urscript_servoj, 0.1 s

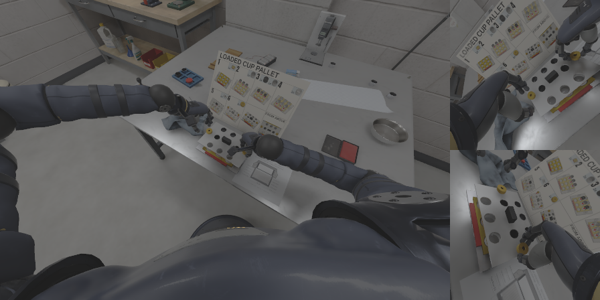R joints 20 44 -49 132 12 -87 62, 419 -163 803, 0 1 -100, 100 -2 0, 22, tips 14 28 124, 24 66 125, 6 66 124, -10 42 57, -22 41 51. L joints 94 29 -110 101 74 -36 26, 525 -1 879, 0 0 -100, -56 83 0, 37, tips 15 -21 124, 24 -73 126, 6 -73 125, -10 -40 66, -21 -39 60. Torso joints 660. Base. Camera 116 -13 1356, 51 -10 -86, -19 -98 0
servoj([0.3497, 0.7735, -0.8536, 2.3050, 0.2172, -1.5116, 1.0772]) # right
rq_move(195) # right
set_thumb([0.014, 0.028, 0.124]) # right
set_index([0.024, 0.066, 0.125]) # right
set_middle([0.006, 0.066, 0.124]) # right
set_ring([-0.010, 0.042, 0.057]) # right
set_little([-0.022, 0.041, 0.051]) # right
servoj([1.6390, 0.5023, -1.9268, 1.7641, 1.2880, -0.6287, 0.4456]) # left
rq_move(157) # left
set_thumb([0.015, -0.021, 0.124]) # left
set_index([0.024, -0.073, 0.126]) # left
set_middle([0.006, -0.073, 0.125]) # left
set_ring([-0.010, -0.040, 0.066]) # left
set_little([-0.021, -0.039, 0.060]) # left
set_torso([0.660])
set_base([0.000, 0.000, 0.0000])

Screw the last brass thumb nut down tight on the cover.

servoj([0.3439, 0.6879, -0.8561, 2.2933, 0.1140, -1.6691, 1.1890]) # right
rq_move(235) # right
set_thumb([0.015, 0.035, 0.122]) # right
set_index([0.024, 0.063, 0.124]) # right
set_middle([0.006, 0.063, 0.123]) # right
set_ring([-0.011, 0.042, 0.056]) # right
set_little([-0.021, 0.040, 0.052]) # right
servoj([1.6386, 0.5008, -1.9269, 1.7637, 1.2865, -0.6289, 0.4472]) # left
set_ring([-0.010, -0.040, 0.065]) # left
